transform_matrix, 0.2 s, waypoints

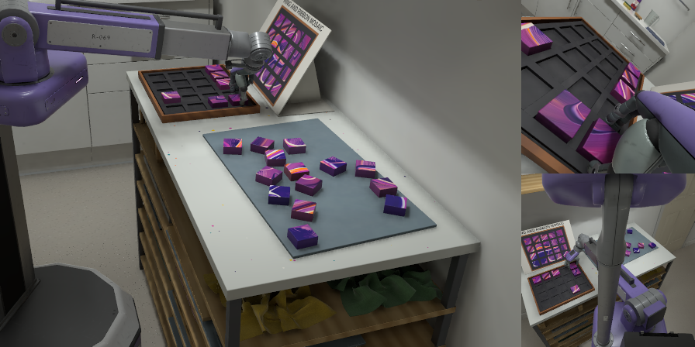R 527 412 35, 0 0 -100, -55 83 0, 49, tips 15 15 122, 24 80 124, 6 79 123, -8 29 64, -17 31 56. Base. Camera 916 -1380 827, -15 85 -50, 98 20 5
matrix: -0.835 -0.551 0.003 0.527 -0.551 0.835 -0.001 0.412 -0.002 -0.003 -1.000 0.035; gripper: 0.049; thumb: 0.015 0.015 0.122; index: 0.024 0.080 0.124; middle: 0.006 0.079 0.123; ring: -0.008 0.029 0.064; little: -0.017 0.031 0.056
base: 0.000 0.000 0.000

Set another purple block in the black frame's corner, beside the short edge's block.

matrix: -0.835 -0.551 0.003 0.526 -0.551 0.835 -0.002 0.412 -0.002 -0.003 -1.000 0.038; gripper: 0.054; thumb: 0.015 0.011 0.122; index: 0.024 0.084 0.124; middle: 0.006 0.083 0.123; little: -0.016 0.031 0.056
